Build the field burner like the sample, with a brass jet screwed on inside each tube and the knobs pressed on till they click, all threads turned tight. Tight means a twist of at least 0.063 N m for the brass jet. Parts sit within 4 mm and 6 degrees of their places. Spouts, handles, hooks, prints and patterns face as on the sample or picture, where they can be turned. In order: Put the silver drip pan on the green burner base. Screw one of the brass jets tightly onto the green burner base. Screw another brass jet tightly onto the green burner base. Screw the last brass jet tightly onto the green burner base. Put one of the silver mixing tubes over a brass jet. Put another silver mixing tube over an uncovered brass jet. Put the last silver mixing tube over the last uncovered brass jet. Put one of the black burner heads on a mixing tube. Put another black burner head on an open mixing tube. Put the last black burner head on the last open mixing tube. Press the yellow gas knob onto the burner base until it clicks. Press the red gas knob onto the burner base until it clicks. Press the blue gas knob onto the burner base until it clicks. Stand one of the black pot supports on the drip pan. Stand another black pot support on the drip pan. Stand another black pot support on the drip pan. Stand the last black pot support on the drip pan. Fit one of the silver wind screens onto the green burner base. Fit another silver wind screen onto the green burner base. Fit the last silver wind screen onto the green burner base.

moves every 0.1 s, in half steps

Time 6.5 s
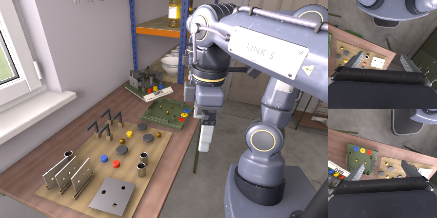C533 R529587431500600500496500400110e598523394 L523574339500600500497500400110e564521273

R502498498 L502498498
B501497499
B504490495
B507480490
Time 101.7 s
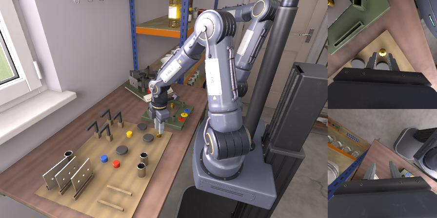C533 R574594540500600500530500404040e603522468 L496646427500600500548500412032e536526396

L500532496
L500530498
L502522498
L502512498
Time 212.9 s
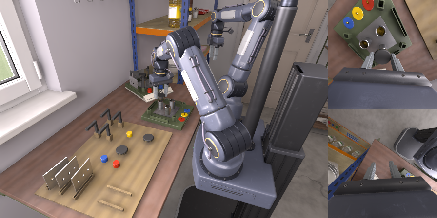C533 R574595540500600500530500404040e603522468 L497630480500600500411500455048e516541410

L500510498
L500504496
hold
L502500496
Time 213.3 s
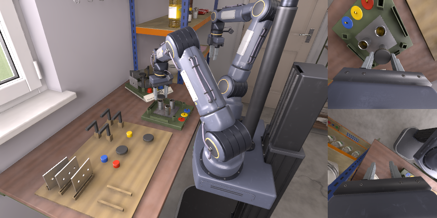C533 R574594540500600500530500404040e603522468 L497631480500600501411501455048e516541410

hold
hold
hold
L502500498
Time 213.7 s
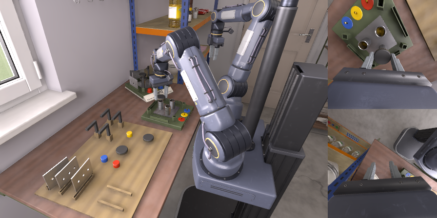C533 R574595540500600500530500404040e603522468 L497631480500600501411501455048e516541410

L502504498
L502508498498500502500
L502510498
L502510498500500500500
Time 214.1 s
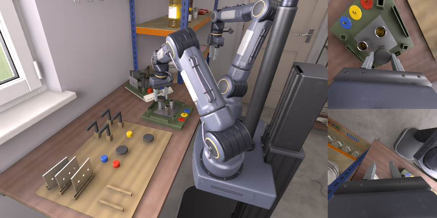C533 R574595540500600500530500404040e603522468 L497634480499600500411499455048e516542411

L502512498
L502510498
L502508498
hold
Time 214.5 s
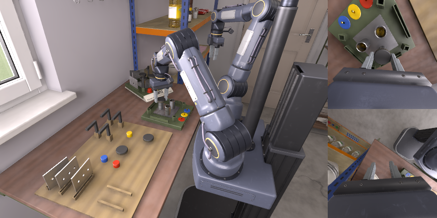C533 R574594540500600500530500404040e603522468 L497636480500600500411500455048e515543412

hold
L500498498
hold
hold
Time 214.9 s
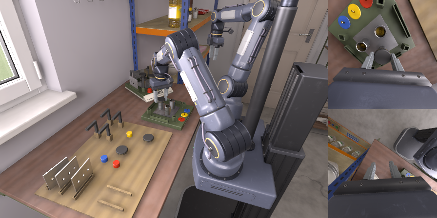C533 R574595540500600500530500404040e603522468 L497636480500600500411500455048e515543412

hold
L502498498500500500510
L502498498500500500508
hold
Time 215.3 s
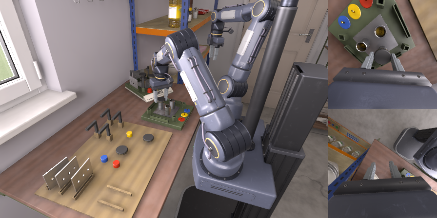C533 R574595540500600500530500404040e603522468 L497636480500600500411500455056e515543412

hold
hold
L502486496
L502472494
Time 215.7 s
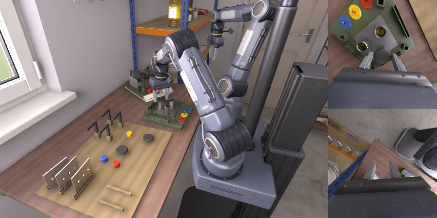C533 R574595540500600500530500404040e603522468 L497634480500600500411500455056e515542411

L499462482
L492462464500502500500
L485480439500504500500
L480502415
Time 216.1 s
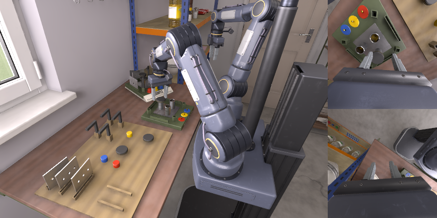C533 R574595540500600500530500404040e603522468 L495628471500600500410500457056e516538404

L477516397500502500500
L477518393500502500508
L477520391500504500500
L477520391
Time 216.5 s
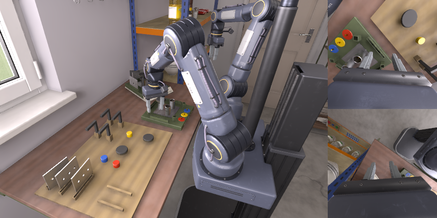C533 R574594540500600500530500404040e603522468 L490633448500600500409500459056e514532388

L477520391500502500500
L475520389498502500500
L477520399498504500500
L480520411
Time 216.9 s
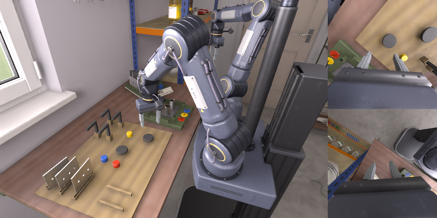C533 R574594540500600500530500404040e603522468 L486637426500600500408500460064e514529375

L487524435
L494530464
L497528486500502500500
L500518494
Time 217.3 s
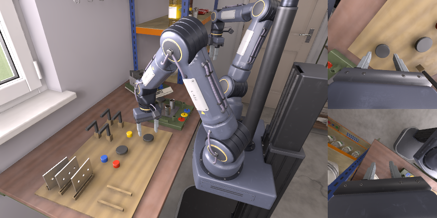C533 R574594540500600500530500404040e603522468 L484643420500600500408500461064e513529371

L502508498
L502502498
hold
hold
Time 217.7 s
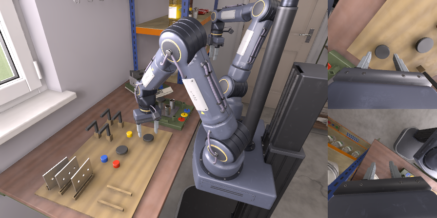C533 R574594540500600500530500404040e603522468 L484644419500600500408500461064e512530372

hold
hold
L502500500
hold
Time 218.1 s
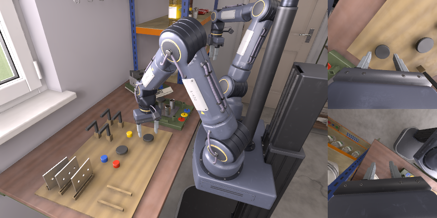C533 R574594540500600500530500404040e603522468 L484644420500600500408500461064e512530372

hold
hold
L502510498
L502522498
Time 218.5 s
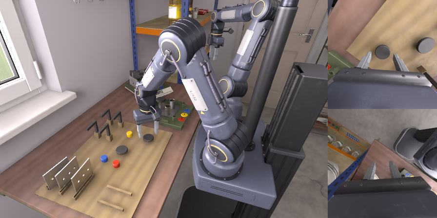C533 R574594540500600500530500404040e603522468 L484645419500600500408500461064e512530372

L502528496
L502524496
L502518498
L502510498
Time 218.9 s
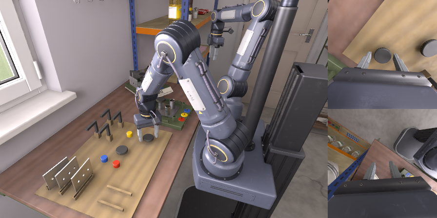C533 R574594540500600500530500404040e603522468 L484650419500600500408500461064e509532375

L502504498
L502502498
hold
hold
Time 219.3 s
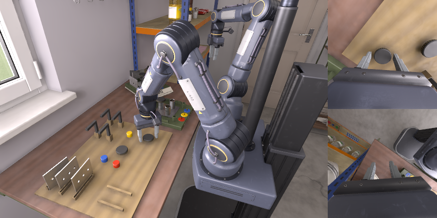C533 R574594540500600500530500404040e603522468 L484651419500600500408500461064e509532375

L500498498500498500460
L500498498500498500460
L502498498500500500460
hold
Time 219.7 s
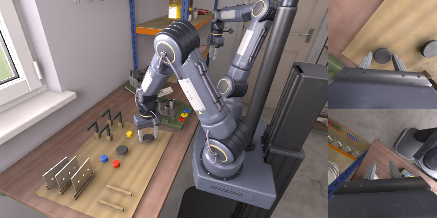C533 R574594540500600500530500404040e603522468 L484651419500600500408500461051e509532375

L502500498500500500460
L502500500500500502490
L502498500500500502490
L502484500500500500490
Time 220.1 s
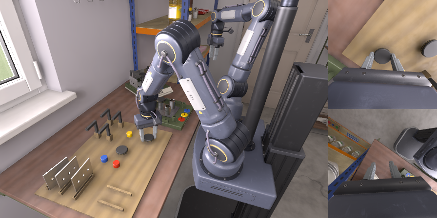C533 R574595540500600500530500404040e603522468 L485650419500600500408499461048e509532376

L504468504
L513460523
L524458547
L535460569500498500500
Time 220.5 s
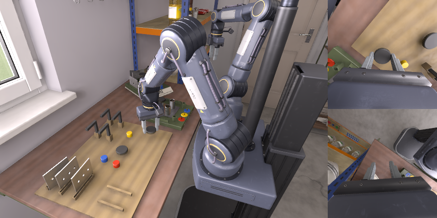C533 R574594540500600500530500404040e603522468 L488642426500600500408500461048e512530375

L542462580
L546462590
L546462590500498500500
L546462586
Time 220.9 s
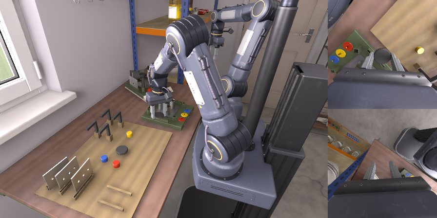C533 R574594540500600500530500404040e603522468 L497635446500600499409499459048e516530384

L546460588502498500500
L544464582
L541468576
L533482561
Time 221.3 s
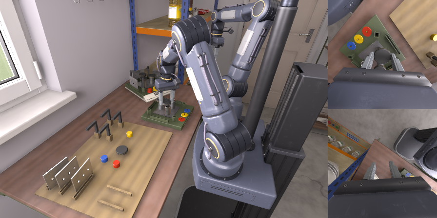C533 R574595540500600500530500404040e603522468 L505628463500600500409500459048e519531395

L520500539
L511514520502498500500
L504518506
L500512498
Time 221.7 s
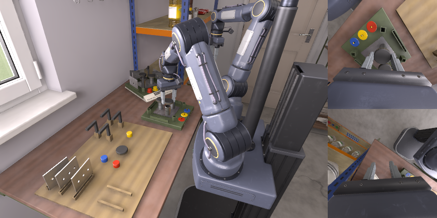C533 R574594540500600500530500404040e603522468 L507631467500600500409500458048e520533400

L500506496
hold
hold
hold
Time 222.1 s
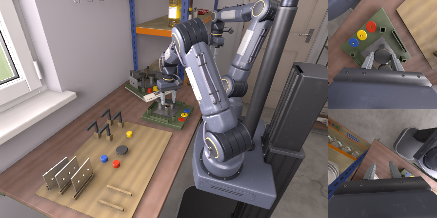C533 R574595540500600500530500404040e603522468 L507631467500600500409500458048e520533400

L500502496
L500504496
L500508496
L500510496
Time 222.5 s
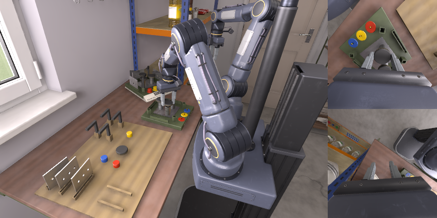C533 R574595540500600500530500404040e603522468 L507633467500600500409500458048e519534401

L500512498
L502512498500500500500
L502510498
L502508498
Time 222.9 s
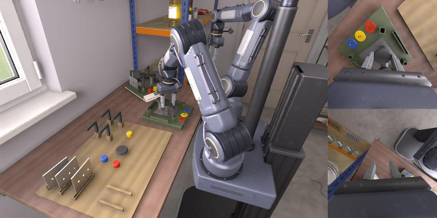C533 R574594540500600500530500404040e603522468 L507636467500600500409500458048e519535402

L500506496
hold
hold
L500504496
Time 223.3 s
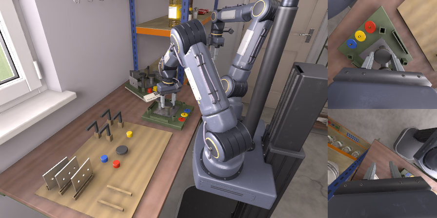C533 R574595540500600500530500404040e603522468 L507636467500600500409500458048e519535402

L500502496500500500510
L500502496500500500508
hold
hold
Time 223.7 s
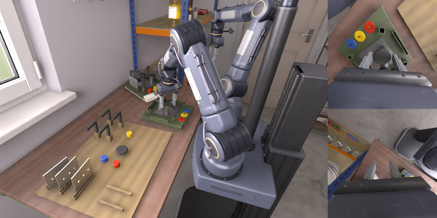C533 R574595540500600500530500404040e603522468 L507636467500600500409500458058e519535402

L502496498
L502480498
L500464496
L491456484
